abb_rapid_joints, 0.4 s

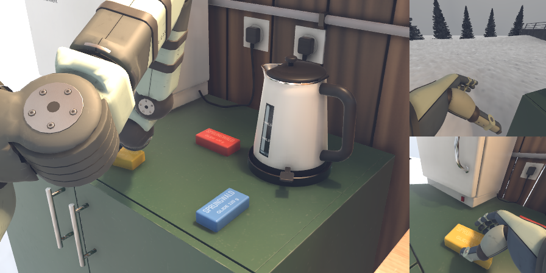R joints 125 24 1 125 -21 49 6, 516 -194 37, 37 52 -77, 87 -49 8, 52, tips 13 7 105, 18 72 105, 3 71 105, -11 72 102. L joints 143 8 -53 117 -56 25 34, 526 408 206, 60 -47 -65, -65 -76 -4, 81, tips 13 10 103, 18 -89 104, 3 -89 105, -11 -90 102. Torso joints 717. Camera -379 -349 521, 89 -3 -46, -4 -100 -2
T_ROB_R: MoveAbsJ [125.4,23.7,1.0,124.7,-20.7,48.6,6.3], vmax, fine, tool0;
T_ROB_R: g_MoveTo 52.3;
T_ROB_R: Set_thumb [12.8,6.9,104.7];
T_ROB_R: Set_index [17.8,72.1,105.3];
T_ROB_R: Set_middle [3.0,71.4,105.2];
T_ROB_R: Set_ring [-11.0,72.1,102.4];
T_ROB_L: MoveAbsJ [142.5,7.9,-52.8,116.8,-55.9,25.3,34.1], vmax, fine, tool0;
T_ROB_L: g_MoveTo 80.6;
T_ROB_L: Set_thumb [12.6,10.3,103.3];
T_ROB_L: Set_index [17.8,-89.0,104.3];
T_ROB_L: Set_middle [3.3,-89.5,105.3];
T_ROB_L: Set_ring [-10.6,-90.1,102.1];
Set_torso [716.6];

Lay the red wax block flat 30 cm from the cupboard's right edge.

T_ROB_R: MoveAbsJ [139.4,25.2,-5.7,124.8,-9.8,38.0,15.6], vmax, fine, tool0;
T_ROB_R: g_MoveTo 73.7;
T_ROB_R: Set_thumb [12.8,-3.8,104.7];
T_ROB_R: Set_index [17.8,82.3,105.3];
T_ROB_R: Set_middle [3.0,82.5,105.3];
T_ROB_R: Set_ring [-11.0,82.4,102.3];
T_ROB_L: MoveAbsJ [142.5,7.8,-52.7,116.7,-55.8,25.4,34.2], vmax, fine, tool0;
